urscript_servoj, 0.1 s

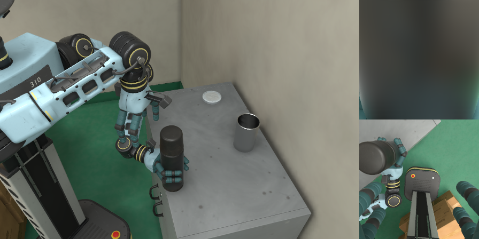R joints 114 -5 -86 62 110 -103 153, 447 83 364, 0 0 -100, 12 -99 0, 88, tips 19 -52 131, 19 52 131, -19 52 131, -19 -52 131. L joints 26 50 -78 112 120 72 19, 509 190 101, 100 6 0, 6 -100 0, 35, tips 19 25 129, 19 -26 129, -19 -26 129, -19 26 129. Torso joints 807. Camera 819 -330 913, -38 62 -69, 85 52 0
servoj([1.9938, -0.0820, -1.4983, 1.0792, 1.9285, -1.7928, 2.6721]) # right
rq_move(55) # right
set_thumb([0.019, -0.052, 0.131]) # right
set_index([0.019, 0.052, 0.131]) # right
set_middle([-0.019, 0.052, 0.131]) # right
set_ring([-0.019, -0.052, 0.131]) # right
servoj([0.4478, 0.8666, -1.3587, 1.9592, 2.0991, 1.2563, 0.3358]) # left
rq_move(175) # left
set_thumb([0.019, 0.025, 0.129]) # left
set_index([0.019, -0.026, 0.129]) # left
set_middle([-0.019, -0.026, 0.129]) # left
set_ring([-0.019, 0.026, 0.129]) # left
set_torso([0.807])

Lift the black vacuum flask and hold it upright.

servoj([1.9931, -0.0818, -1.4985, 1.0816, 1.9282, -1.7912, 2.6739]) # right
set_thumb([0.019, -0.052, 0.130]) # right
servoj([0.4515, 0.8743, -1.3527, 1.9833, 2.1103, 1.2598, 0.3178]) # left
rq_move(209) # left
set_thumb([0.019, 0.001, 0.120]) # left
set_index([0.019, 0.010, 0.113]) # left
set_middle([-0.019, 0.009, 0.113]) # left
set_ring([-0.019, -0.010, 0.113]) # left
